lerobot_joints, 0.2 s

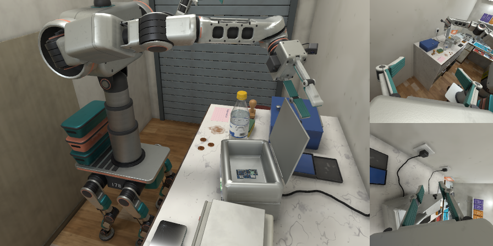R joints 104 7 -120 37 -148 99 -29, 837 -380 1174, 43 -73 -52, 26 -46 85, 48. L joints 16 63 49 106 -104 127 -66, 393 489 1318, 56 -74 -39, -79 -61 1, 144. Torso joints 333. Camera 718 -1023 1481, -27 82 -51, 96 29 -3
{"right_j1.pos": 104.5, "right_j2.pos": 7.0, "right_j3.pos": -120.4, "right_j4.pos": 37.4, "right_j5.pos": -147.8, "right_j6.pos": 99.4, "right_j7.pos": -28.8, "right_grip.pos": 33, "left_j1.pos": 15.8, "left_j2.pos": 63.4, "left_j3.pos": 49.3, "left_j4.pos": 105.9, "left_j5.pos": -104.5, "left_j6.pos": 126.6, "left_j7.pos": -65.8, "left_grip.pos": 100, "t1.pos": 332.5}

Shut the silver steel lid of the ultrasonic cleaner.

{"right_j1.pos": 104.0, "right_j2.pos": 8.2, "right_j3.pos": -120.3, "right_j4.pos": 37.6, "right_j5.pos": -147.9, "right_j6.pos": 98.2, "right_j7.pos": -28.3, "right_grip.pos": 33, "left_j1.pos": 15.9, "left_j2.pos": 63.4, "left_j3.pos": 49.3, "left_j4.pos": 105.9, "left_j5.pos": -104.5, "left_j6.pos": 126.5, "left_j7.pos": -65.7, "left_grip.pos": 100, "t1.pos": 332.5}
